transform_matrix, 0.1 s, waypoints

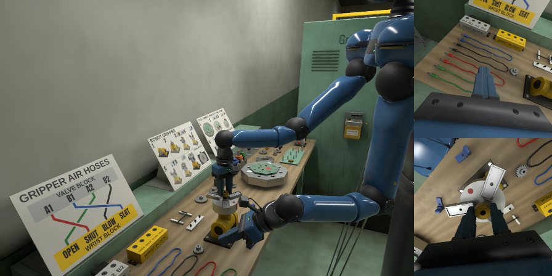R 599 103 1000, 1 0 -100, 67 74 0, 31. L 539 405 999, 82 5 -57, 5 -100 0, 0. Base. Camera 388 1111 1542, 26 -92 -29, -97 -26 -3
right matrix: -0.739 0.673 0.007 0.599 0.673 0.739 -0.001 0.103 -0.006 0.004 -1.000 1.000; gripper: 0.031
left matrix: 0.573 0.053 0.818 0.539 0.027 -0.999 0.046 0.405 0.819 -0.004 -0.574 0.999; gripper: 0.000
base: 0.000 0.000 0.000

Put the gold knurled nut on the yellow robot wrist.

right matrix: 0.113 0.994 0.009 0.599 0.994 -0.113 0.005 0.104 0.006 0.009 -1.000 1.001; gripper: 0.000
left matrix: 0.573 0.053 0.818 0.539 0.028 -0.999 0.046 0.405 0.819 -0.003 -0.573 0.999
